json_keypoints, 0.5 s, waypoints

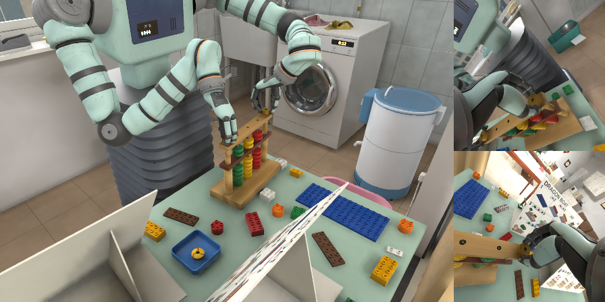R 416 -79 931, 0 0 -100, 90 -43 0, 19, tips 11 24 104, 21 58 106, 5 54 105. L 395 112 931, 0 0 -100, 96 27 0, 21, tips 11 -21 105, 21 -54 106, 5 -55 106. Base. Camera 864 -548 1320, -58 60 -55, 74 68 -3
{"right": {"points": [415.5, -79.6, 1051.2, 397.9, -70.7, 931.2, 433.3, -87.6, 931.2], "thumb": [10.9, 24.0, 104.2], "index": [20.7, 57.6, 106.0], "middle": [4.7, 54.1, 104.9]}, "left": {"points": [395.2, 111.9, 1051.0, 414.9, 117.5, 931.0, 375.4, 106.2, 931.0], "thumb": [11.0, -20.9, 104.7], "index": [20.5, -54.0, 105.8], "middle": [5.3, -55.2, 105.7]}, "base": [0.0, 0.0, 0.000]}

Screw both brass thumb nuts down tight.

{"right": {"points": [416.4, -76.1, 1053.2, 387.9, -83.8, 933.4, 443.5, -68.8, 933.0], "thumb": [12.3, 13.8, 104.3], "index": [20.2, 65.0, 105.5], "middle": [4.8, 65.2, 104.8]}, "left": {"points": [395.0, 111.8, 1055.0, 411.5, 136.2, 935.1, 378.8, 87.5, 935.0], "thumb": [12.3, -13.8, 104.7], "index": [20.2, -66.3, 104.8], "middle": [5.4, -65.8, 105.1]}}
